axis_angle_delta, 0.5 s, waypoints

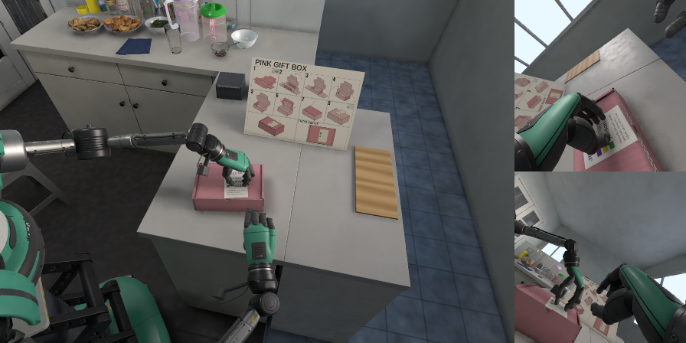R 586 -175 967, 43 80 -42, 19 38 91, 9, tips 15 29 124, 16 64 125, 6 43 75, -10 40 66, -21 39 60. L 650 -1 888, 2 -1 -100, -87 49 -3, 24, tips 15 -27 124, 21 -66 126, 4 -66 125, -13 -67 122, -28 -69 110. Base. Camera 354 -539 1672, 36 53 -76, 84 -54 2

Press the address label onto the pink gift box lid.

right position: 0.2 0.0 -0.1; rotation: 0.49 0.45 -0.75 0.3; gripper: 1.0; thumb: 0.0 0.0 0.0; index: -0.1 0.0 0.0; middle: 0.1 0.0 -0.2; ring: 0.0 0.0 -0.1; little: 0.0 0.0 -0.2
left position: -1.0 -0.3 0.8; rotation: 0.62 0.72 0.31 0.2; gripper: 2.4; thumb: 0.0 -0.1 0.0; index: 0.0 0.0 -0.1; middle: -0.1 -0.1 0.1; ring: 0.0 0.0 -0.1; little: 0.0 0.0 0.0
base: 0.0 -0.1 0.0
